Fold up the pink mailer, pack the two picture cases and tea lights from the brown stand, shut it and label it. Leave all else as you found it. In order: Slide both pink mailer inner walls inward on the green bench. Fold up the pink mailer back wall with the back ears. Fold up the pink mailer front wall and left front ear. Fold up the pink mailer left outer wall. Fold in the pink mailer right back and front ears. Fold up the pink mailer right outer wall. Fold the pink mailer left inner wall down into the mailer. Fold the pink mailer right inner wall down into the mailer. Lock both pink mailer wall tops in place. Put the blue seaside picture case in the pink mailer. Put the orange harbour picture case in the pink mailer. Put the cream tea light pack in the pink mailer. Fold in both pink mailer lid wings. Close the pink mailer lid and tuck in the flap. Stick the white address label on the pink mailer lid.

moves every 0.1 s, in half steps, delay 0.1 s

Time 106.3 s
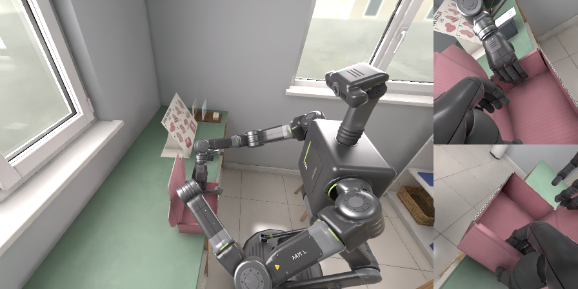C538 R490705427500600494500494400018t515536623i521569625m504569624r488569621l473569609e560660477 L483681386500600500513500401057t515489624i521417625m504417625r488417622l472415609e531649303

R502494506470500501500t503529486i499483495m500493498l500499500
R502494506472500501500e508506502
R502496504478500501500t503526488i499482495m500491498r500497499
R500496502482500501500
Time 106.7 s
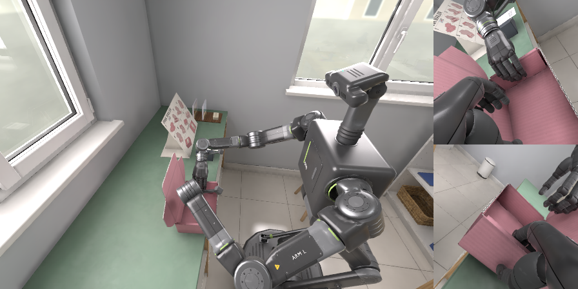C538 R490704427500596473500473404014t516540622i520570625m504569624r488569621l473568609e562662478 L484681386500600500513500401057t515489624i521417625m504417625r488417622l472415609e531649303

R502496500482500501500t502523489i500481494m501492497r500497500l500498500
R502496502482500501500
Rt501521490m501492497r500497500
R502498500498500500500
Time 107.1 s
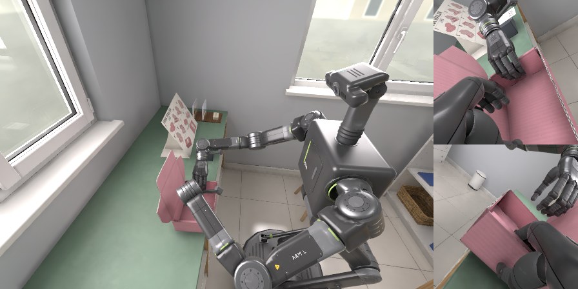C538 R490704427500593463500463407012t517542622i520569625m504568624r488567621l473567609e563663477 L483681386500600500513500401057t515489624i521417625m504417625r488417622l472415609e532649303

R502498496512500500500t500521490r500496499
R502498494526500501500
R502498494532500501500
R502500496532502501500t500522490l500498500
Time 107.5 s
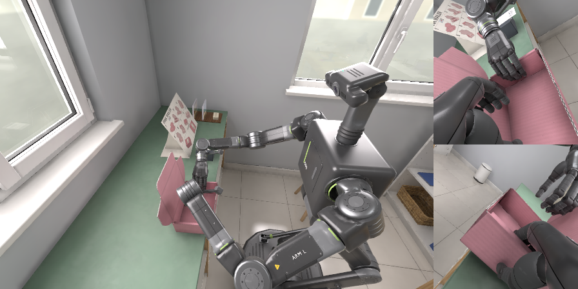C538 R490705427500596473500473404011t516542622i521568625m504567624r488565621l473567609e562663477 L484681386500600500513500401057t515489624i521417625m504417625r488417622l472415609e532649303

R500500494530500499500 L502498500
R502500494528500499500
R502498496518500499500t501525488i500484496m500494498
hold
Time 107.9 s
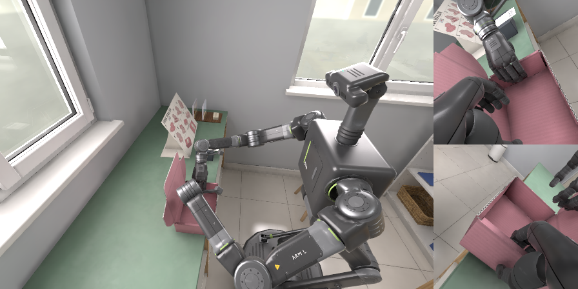C538 R490705427500600494499494400011t516540623i521566624m504565623r488564620l473565609e560660478 L483681386500600500513500401057t515489624i521417625m504417625r488417622l472415609e531649303

hold
Rt501527487l500499500
R502498500498500500500
R502496502488500500500
R502494504476498501500
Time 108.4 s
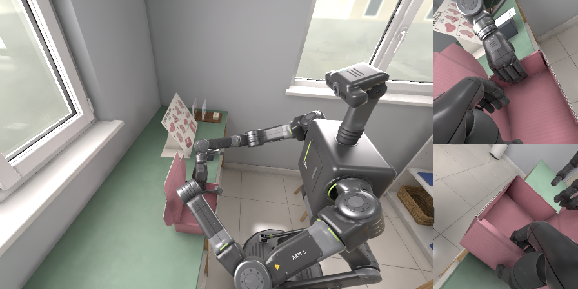C538 R490705427500600494499494400011t516540623i521566625m504565623r488564620l473564609e560660478 L484681386500600500513500401057t515489624i521417625m504417625r488417622l472415609e531649303

R502494506470498501500
R502494504468500501500i499484494m500493498l500499500
R502496504462500501500
R502498506456500501500t500522489i499484495r500498499l500497499
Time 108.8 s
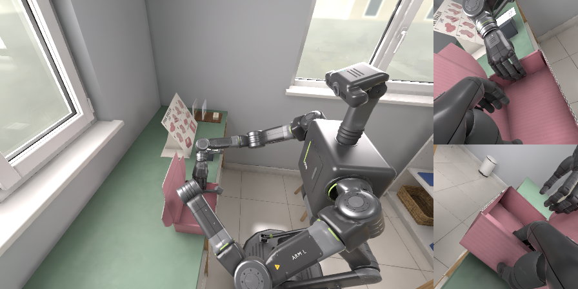C538 R490704427500597474500474403006t516544622i521565625m504564623r488564620l472565609e562662478 L484681386500600500513500401057t515489624i521417625m504417625r488417622l472415609e532649303

R500500506462500501500
R500500502474500501500
R502496498488500500500
R502496500502500500500i500484494m501494498r500500501
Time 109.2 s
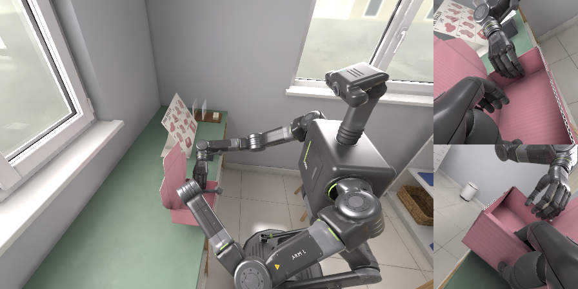C538 R490704427499587450500450413004t515545622i520564625m504563623r488563620l472563609e562665474 L484681386500600500513500401057t515489624i521417625m504417625r488417622l472415609e532649303

R502496496528500499500
R502498492552500500500e497478526
R502498492552500500500r500498500
R502498494540500501500
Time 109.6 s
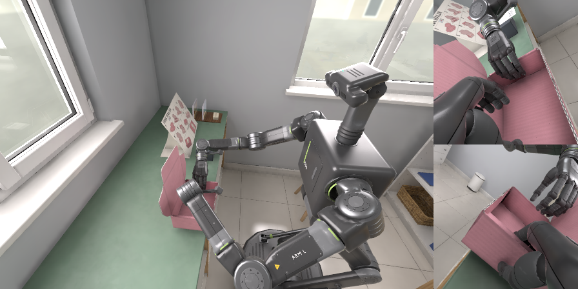C538 R490705427500594467500467406004t515545622i520564625m504563623r488563621l472563609e562663477 L484681386500600500513500401057t515489624i521417625m504417625r488417622l472415609e531649303

R502498494532500501500
R502500494528502501500
R502500496516502500500m500494498r500498499
R502498498506500500500
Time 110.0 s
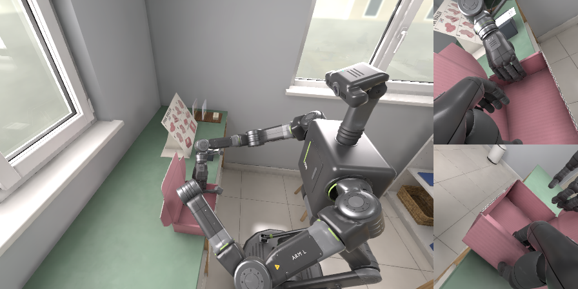C538 R490705427500600492499492400004t515544622i520563624m504563623r488562621l472562609e560659478 L484681386500600500513500401057t515489624i521417625m504417625r488417622l472415609e531649303

hold
hold
R502498500
R502498502 L502498500t500497500i500503500m500503500r500503500l500504500
R500498508 L500498502500502500500t500491500i500509500m500508500r500508500l500510500
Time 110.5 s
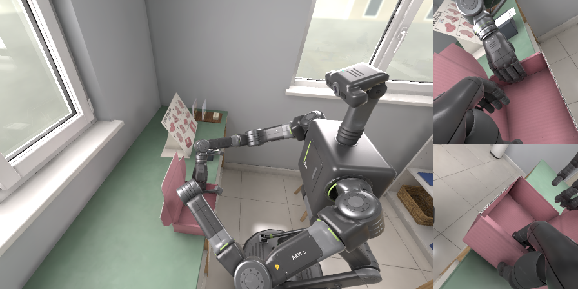C538 R490705427500600495499495400004t515544622i520563624m504562623r488561620l472562609e560659478 L484681386500600500513500401057t515489624i521417625m504417625r488417622l472415609e531649303

R498498516 L498500506500504500500t500488500i500512500m500512500r500512500l500513500
R495498528 L494502512500506500500t500489500i500512500m500512500r500512500l500513500
R491498542 L491504518500508500500t500490500i500511500m500512500r500512500l500506500
R488496554 L485506522500512500500t500492500i500504500m500505500r500505500l500505500
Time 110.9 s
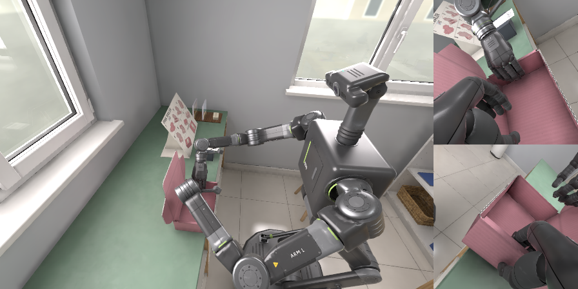C538 R489705431500600495499495400004t515544622i520563624m504562623r487562620l472562609e560659479 L482681388500600500510500401031t515477624i521431625m504430625r488430622l472430609e531648305

R486496564 L483506527500514500500t500498500i500504500m500504500r500504500
R484498571 L483506529500514502500t500498500
R484498573 L481508529500514502500t500498500
R486500570500500500500i501486496 L481508529500514500500t501488497i500506498m501504499
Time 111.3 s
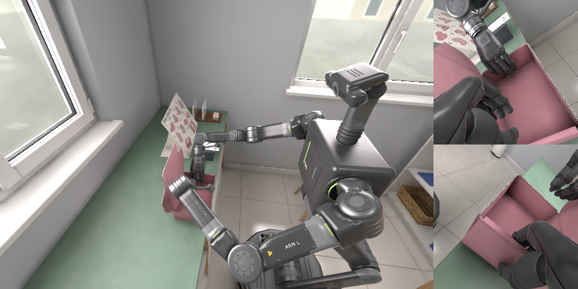C538 R486705445500600495499495400004t515544622i520563624m504562623r487562620l472562609e559655481 L478683394500600500500500400021t515472624i521436625m504436625r488436622l472433609e528647313

R486504566498500500500 L483506527500514500500t500499500i500501500m501500500
R488506558496500500500 L485504522500512502500t500494498i500504499m500502499
R489504548 L489504518500510502500t499505502i500497501m500499501
R493504534498500502500 L492502512500508500500
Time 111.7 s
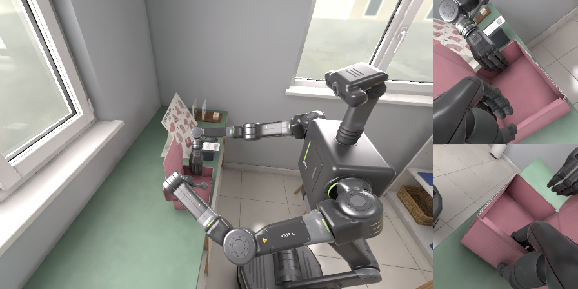C538 R483707458500600493499493400004t515544622i522563625m504562623r487562620l473562609e555651481 L475685399500600500491500400013t515467623i521439625m504437625r488436622l472433609e525645323

R497504520498500502500 L496500506
R500502510 Lt500501500
R502498502500500500500
R502498498
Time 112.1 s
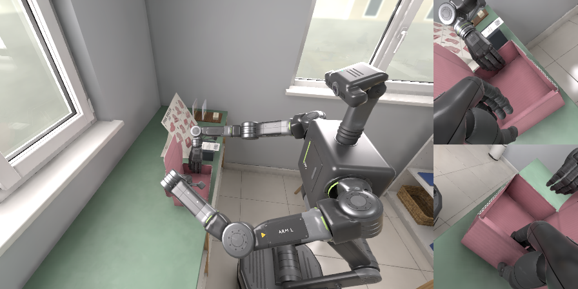C538 R481708463499600491500491400004t515544622i522563625m504562623r487562620l473562609e552648479 L473686401500600500488500401018t515470624i521437625m504437626r488436622l472433609e525644327

Rt502522490m500494498r500497499
hold
Rt501517493i499490497m500495499r500498499 L502500498
Rt500506497i500497499m500499499r500499500 L506504500
R502492498t500500499i500501500m500501500r500501500l500501500 L510510500500498500500
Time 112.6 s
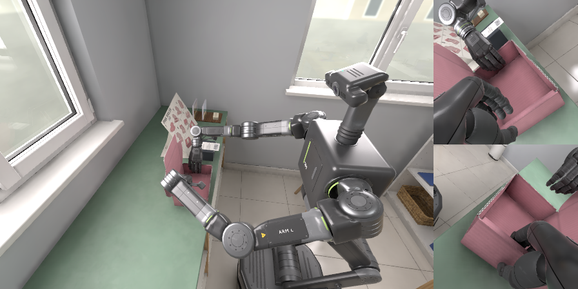C538 R481708463499600491499491400004t515543623i522563625m504562623r487562620l473562609e552648479 L473686401500600500488500401018t515470624i521437625m504437626r488436622l472433609e525644327

R502454498t500499500i500501500m500502500r500502500l500502500 L512514500500496500500
R502414500t500499500i500502500m500502500r500503500l500503500 L512514498500494500500
R502410506510508500500r500502500e517478540 L514512498
R504436510518514497500 L514512498500496502500
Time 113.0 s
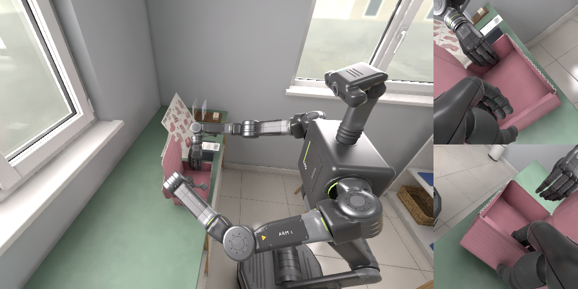C538 R481699463499600491500491400009t515541623i522565625m504565624r487564620l473564609e554647482 L475689401501600500490500400018t515470624i521437625m504437626r488436622l472433609e526646325

R502466508514510498500t500501499r500499500
R502488502506504500500r500497500l500499500
hold
R502498498i500499500m500499500
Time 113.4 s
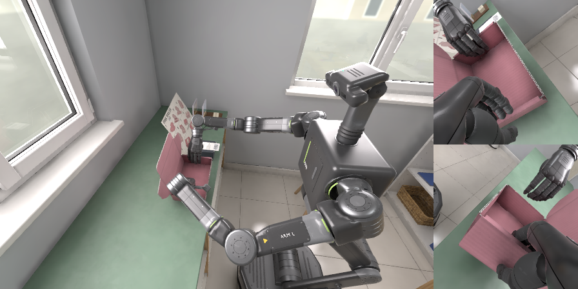C538 R482691465500600500493500400010t515540623i522566625m504565623r487564621l472566609e556644487 L477691401500600499492499400018t515470624i521437625m504437626r488436622l472433609e527648324

Ri500498500m500498500r500498500l500499500
Ri500497500m500497500
R502494496i500496500m500496500
Rt500502499r501498499
Rt500503499
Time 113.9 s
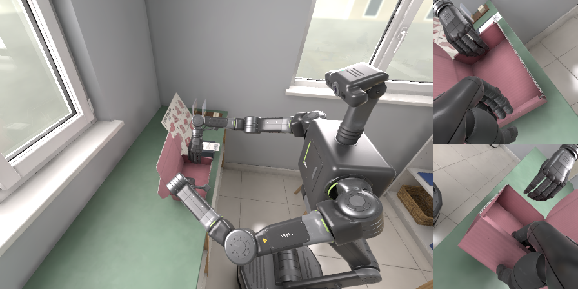C538 R482691465500600500493500400009t515539623i522563625m504563624r487562621l473565609e556644487 L477690401500600500492500400018t515470624i521437625m504437626r488436622l472433609e527648324

R502496498r500499499
Rt500504499i500498499m500498499
hold
R502508498
R502528496500498500500t500505499
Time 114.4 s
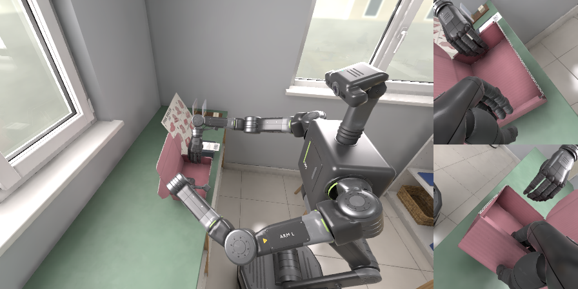C538 R482691465500600500493500400007t515539623i522562625m504561624r487561620l473564609e556644487 L477690401500600500492500400018t515470624i521437625m504437626r488436622l472433609e527648324

R502544494
R500550494500498500500t500505498i500498499m501498499r500500501
R502550494i500497499
R502544494500498500500t500505498r500501500
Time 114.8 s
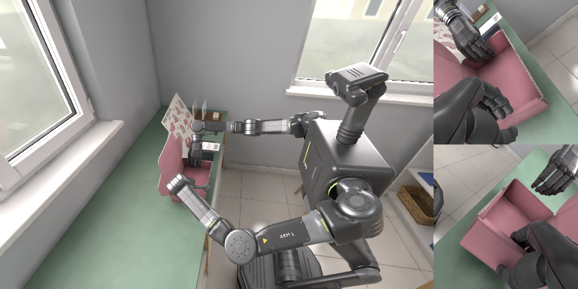C538 R481700464500600500494500400007t515540623i522562624m505561623r487561621l473564609e555647485 L477690401500600500492500400018t515470624i521437625m504437626r488436622l472433609e527648324

R502534496
R502520496t500506498
R502512498
R502502498502498502500m499499500
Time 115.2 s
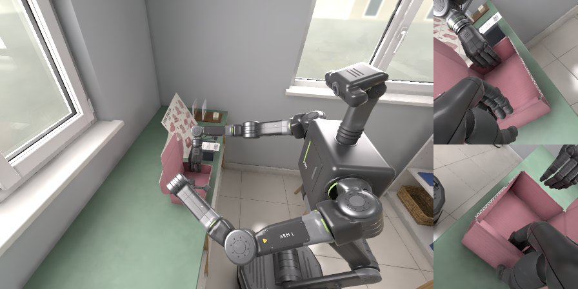C538 R481707464500600500495500400006t515540623i522562624m505560623r487562620l473564609e554649482 L477690401500600500492500400018t515470624i521437625m504437626r488436622l472433609e527648324

Rt499506498i499497500
R502500498500500500500
Rt500507498 L502498498
hold
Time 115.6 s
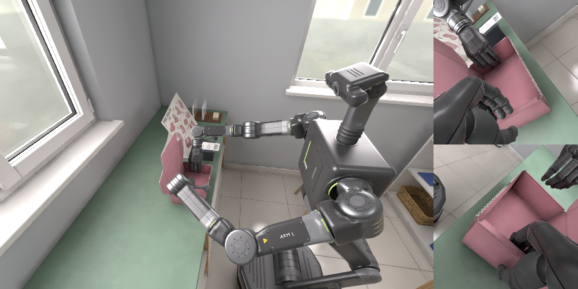C538 R482708464500600500495500400006t515540623i521562625m504561623r487562620l473564609e554649481 L477690401500600500492500400018t515470624i521437625m504437626r488436622l472433609e527648324

Rt500502499i500500499m500502500r500503500l500504500 L500498498
Rt499488500i500507500m500510501r500509501l500509500 L496498500502502500500
Rt499484500i500510500m500512501r500509501l500509500 L494496502502504500500
Rt500482501i500509501 L492496502500504500500
R502482498t501490501i500504500m500503501r500503501 L492498502500504500500
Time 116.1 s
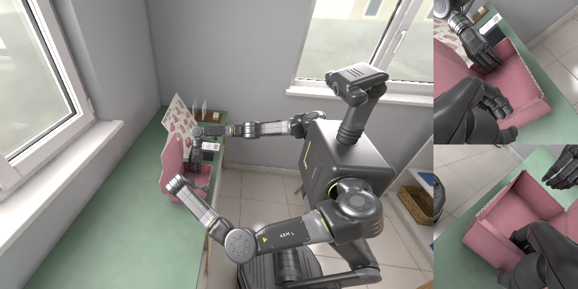C538 R481708464500600500495500400016t514535623i521566625m504567624r487568621l473571609e554649481 L476691401500600500491500400018t515470624i521437625m504437626r488436622l472433609e526647325

R502456498i500501500 L494498502500504500500
R502438500r500501500 L494496502500504500500
R502432500 L492496502500504500500
R502438504500506500500 L492498502500504500500
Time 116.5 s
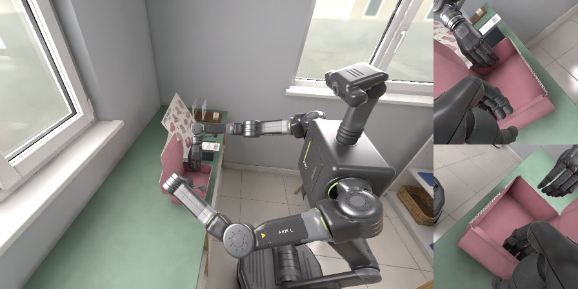C538 R481703464500600500495500400036t515522624i521572625m504572625r487572622l473574609e555647484 L474691402500600500488500401018t515470624i521437625m504437626r488436622l472433609e526646328

R504448512500518500500 L494498502500504500500
R506466514500520500500e519492527 L496498500500504502500
R506484508e508494516
hold
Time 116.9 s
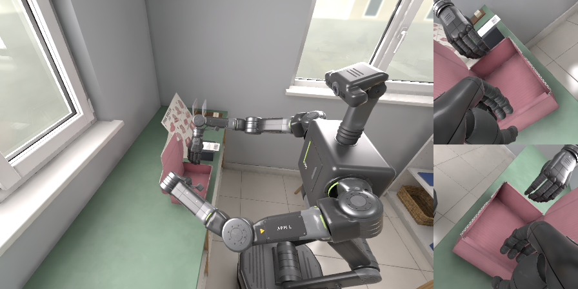C538 R482691466500600500486500401036t515522624i521572625m504572625r487573621l473574609e558645489 L472690403500600500485500401018t515470624i521437625m504437626r488436622l472433609e525644331

hold
hold
hold
hold
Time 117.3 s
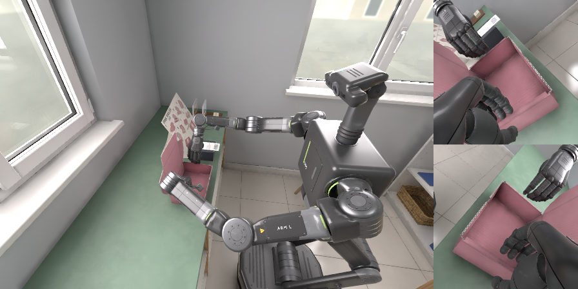C538 R482690467500600500485500401036t515522624i521572625m504572625r487573621l473574609e558645490 L472690403500600500485500401018t515470624i521437625m504437626r488436622l472433609e525644331

R502498500
hold
R502498498
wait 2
R502500498t500502500i500498500m500497500r500498500l500496500 L502498498
R500502498t500504500i500496500m500495500r500495500l500494500 L502500498
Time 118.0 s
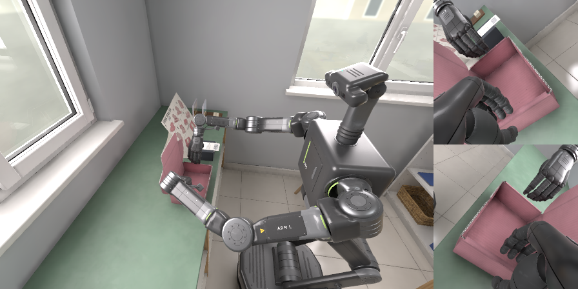C538 R482690467500600500485500401036t515522624i521572625m504572625r487573621l473574609e558645490 L472690403500600500485500401018t515470624i521437625m504437626r488436622l472433609e525644331

R500502498i500496500 L502502498
R500500498i500496500m500495500r500495500l500496500 L502502498
R502502498t500503500i500496500m500496500r500496500 L502502498
R502504498i500496500 L502504498
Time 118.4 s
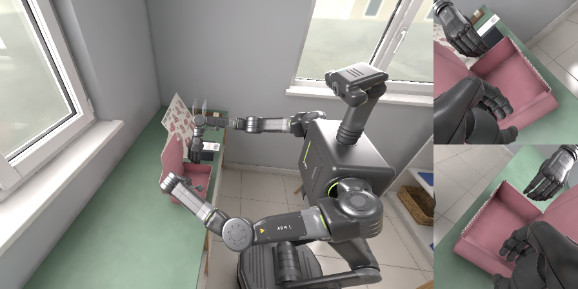C538 R482691467500600500485500401028t515525624i521568625m504568625r487568621l473569609e558645489 L472691403500600500485500401018t515470624i521437625m504437626r488436622l472433609e525644331

R502508498t500503500 L502508498
R502512498t500503500 L502514498
R502516498t500505499i500497499m500498499 L502518498
R502522500t501514496i499493498m500496499 L502520496
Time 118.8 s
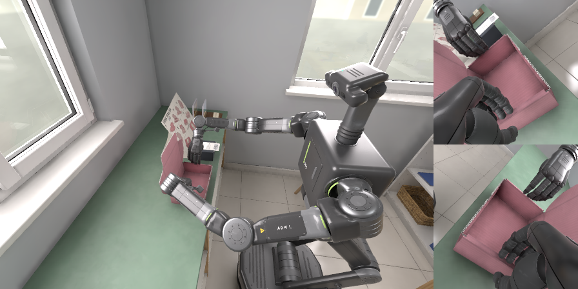C538 R482693467500600500485500401021t515528624i521564625m504564625r487565621l473567609e558646489 L472693403500600500485500401018t515470624i521437625m504437626r488436622l472433609e525645332

R502528502t502520493i499489497m500495499 L502526496m499498501
R502534504t502515495i499491498 L500534494498498498500m499497501
R502538508t501506499i500494499m500500501 L500538494i500498501
R502542512t498484506i501507503m500508504 L500542492m500495502
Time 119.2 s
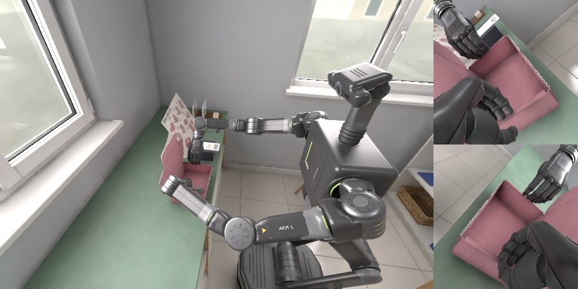C538 R481694465498600498486498401000t517546618i521557623m504557622r487565621l473567609e557646487 L472694404499600502485502401016t515470624i521438624m504439624r488436622l472433609e526645333

Ri501509504m500510505 Li500497502m500494503
R502536514i501511504m500512505 L498536490i500496502m500493504
R502522512t500495501i500511503m500512505 L498520492i501495502
R502506508i500511503m500512505 L498504492m500492504
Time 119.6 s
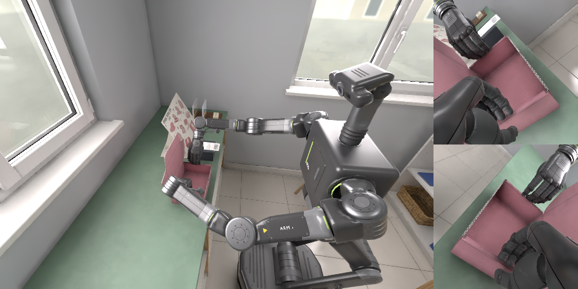C538 R481694465498600498485498401013t515532624i521559624m504559623r487565621l473567609e557646487 L472694404499600503485503401015t515470624i521439624m504439623r488436622l472433609e526646333

R502504504m499511505 L500500494i501495502m500492504
Lm500493504
Ri500498499
Ri500495499 Li500502499m499494503
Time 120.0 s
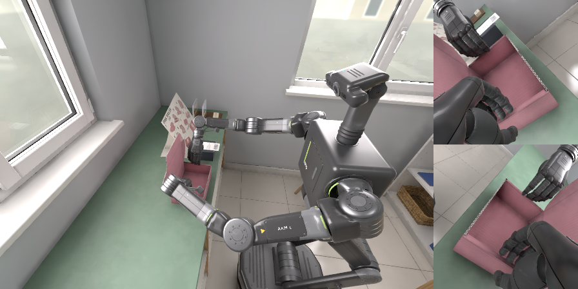C538 R481694467499600499485499401022t515530624i521570627m505564624r487565621l473567609e558646488 L472693403500600501485501401019t515470624i522434626m504437625r488436622l472433609e525646332

R502502498i500495499 L502502498
R502484498m499508504 L500482498i499502499
R500466498 L500464498e492480492
R500468498m500499500 L502466498m500501499
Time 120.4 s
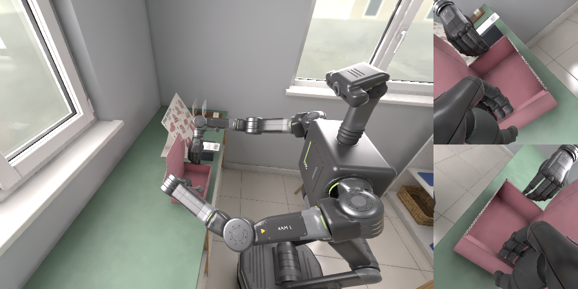C538 R482693467500600500485500401022t515530624i521565626m504569628r487565621l473567609e558646489 L472692403500600500486500401021t515470624i521436626m504432627r488436622l472433609e525645332

R504482498i500499500m501494497 Lm500505498
Rm501493497
hold
hold
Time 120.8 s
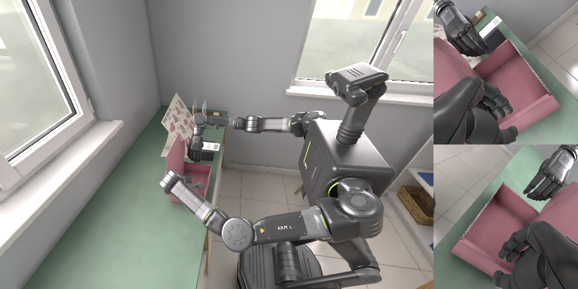C538 R481689467500600500485500401021t515530624i521564626m504567627r487565621l473567609e558645489 L472688403500600500485500401020t515470624i521436626m503434626r488436622l472433609e524643330

hold
hold
L502500498
hold
hold
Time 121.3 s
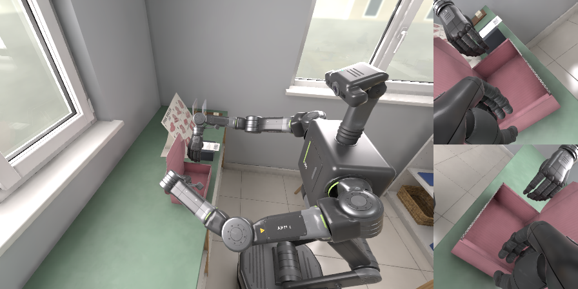C538 R481689467500600500485500401019t515530624i521563626m504564626r487565621l473567609e558644489 L472689403500600500485500401019t515470624i521436626m503436626r488436622l472433609e524643330

hold
R513462518500510500500t500494500i500506500m500505500r500505500l500505500 L509492468500486500500t500506500i500495500m501495499r500494500l500495500
R523428537500520500500t500490500i500511500m500510500r500510500l500510500 L518486437500472500500i500494500m501494499l500494500
R532414551500526500500 L524484419500466500500
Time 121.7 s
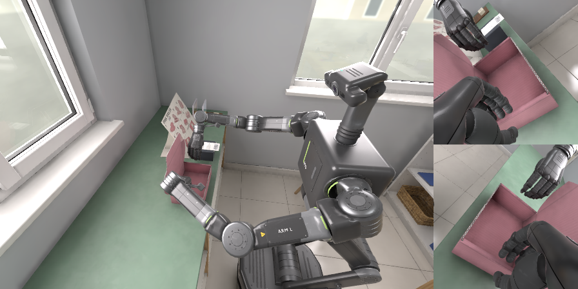C538 R483684470500600500481500402025t515527624i521567626m504567626r487567621l473570609e559644491 L473688399500600500492500400024t515473624i521433626m504433625r488433622l473431609e525644327

R536424557500530500500e548476553 L528484421500466500500m500498500
R540444571500536500500t500498500e560478556 L526486423500468500500t500501500
R544462581500542500500 L524488423500468500500
R547478585500544500500 L522486423500466498500
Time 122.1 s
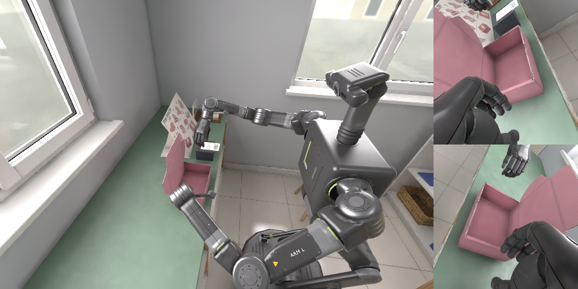C538 R490670483500600500458500409040t515520624i521574626m504574626r487574621l473577609e570639503 L478685383499600500516500401031t515476624i521430626m504430625r488430622l473427609e531649305

R549488589500546500500 L522484423500466498500
R549496587500546500500 L524486423500466500500
R549498587500544500500 L522488423500466500500
R549498587500544500500 L522486423500468500500
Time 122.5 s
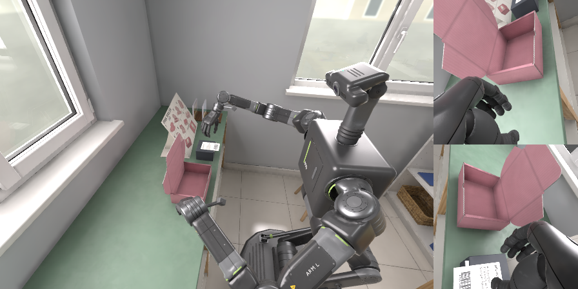C538 R500668502499600500430500428040t515520624i521574626m504574626r487574621l473577609e587637513 L482682367499600500541500409031t515476624i521430626m504430625r488430622l473427609e539649288

R551498589500546500500 L522486423500468500500e544480433
R551498589500546500500 L524486423500466498500
R549496589500544500500 L524486423500466498500
R549496589500546500500 L524486423500466500500
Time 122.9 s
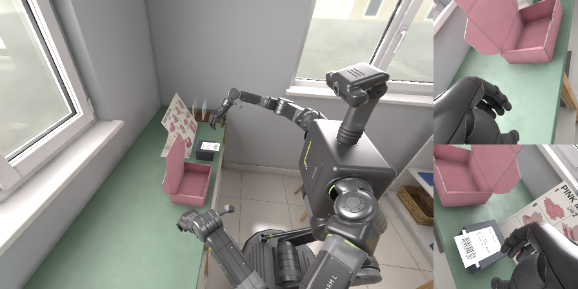C538 R510668521500600500410500455040t515520624i521574626m504574626r487574621l473577609e604631518 L487679351500600500562500422031t515476624i521430626m504430625r488430622l473427609e549646274

R549498587500546500500 L522486423500468500500
R549498589500546500500 L522486423500468500500
R549496589502546500500 L522486423500466500500
R549498587502544500500 L522488425500466498500
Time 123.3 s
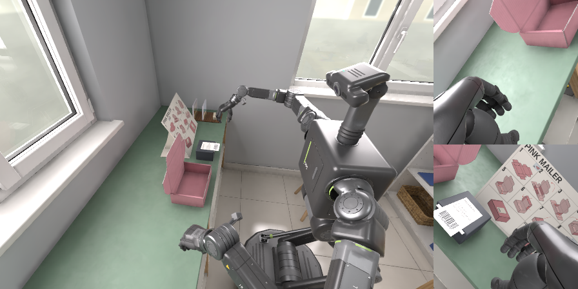C538 R521668540499600500401499488040t515520624i521574626m504574626r487574621l473577609e616618521 L492676335500600500579500439031t515476624i521430626m504430625r488430622l473427609e561640262

R546498583500542500500 L520488427500468498500
R530498553500528500500 L513492454500482500500
L504496484500494500500
L498500498
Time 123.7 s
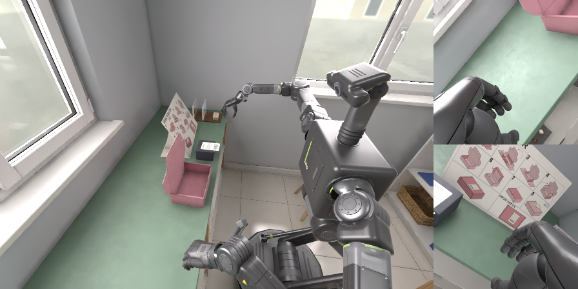C538 R528668554499600500401499513040t515520624i521574626m504574626r487574621l473577609e621606521 L496674323499600500589501454031t515476624i521430626m504430625r488430622l473427609e571631255

hold
hold
hold
R498498498 L500500498
hold
